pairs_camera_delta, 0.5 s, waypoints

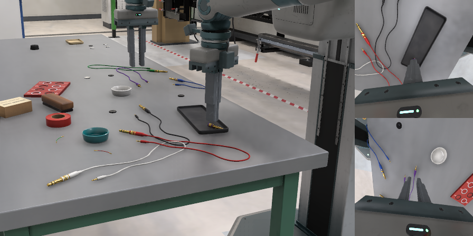R -128 -178 1521, -1 95 31, -92 12 -37, 20. L 83 -5 1136, -1 95 31, 65 -23 72, 0. Base. Camera 387, 1 -95 -32

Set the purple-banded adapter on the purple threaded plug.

R: position x=+1 y=+0 z=+0 | L: position x=+0 y=+8 z=+7 rotation rx=+0.0 ry=+0.0 rz=+0.1 | base forward=+0 left=+0 turn_left=+0.0
